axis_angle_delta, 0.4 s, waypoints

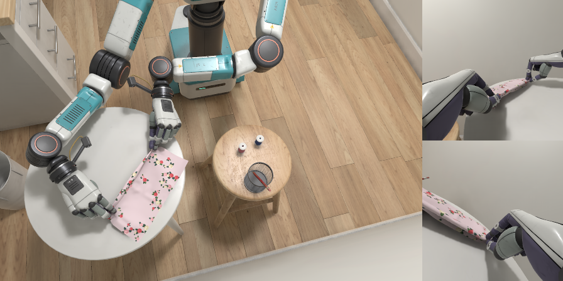R 770 -444 645, 46 26 -85, 73 43 53, 0, tips 16 44 120, 24 55 121, 7 55 122, -8 29 64, -17 31 56. L 611 -299 646, 59 -45 -67, -81 -34 -48, 0, tips 24 -51 120, 16 -57 121, 7 -34 71, -8 -28 64, -17 -31 56. Camera 938 -232 1387, -38 12 -92, 23 97 3

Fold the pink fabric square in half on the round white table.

right position: -4.0 -4.4 -0.1; rotation: 0.24 -0.18 -0.96 2.5; gripper: 0.0; thumb: 0.0 0.8 -0.3; index: -0.1 -0.4 -0.2; middle: -0.1 -0.3 -0.1; ring: 0.0 -0.1 -0.1; little: 0.0 0.0 0.1
left position: -1.9 -2.2 -0.1; rotation: -0.04 0.03 -1.00 2.4; thumb: -0.4 -2.6 -1.7; index: 0.6 3.0 -1.5; middle: 0.0 0.0 -0.1; ring: 0.0 0.0 -0.1; little: 0.1 0.1 0.1
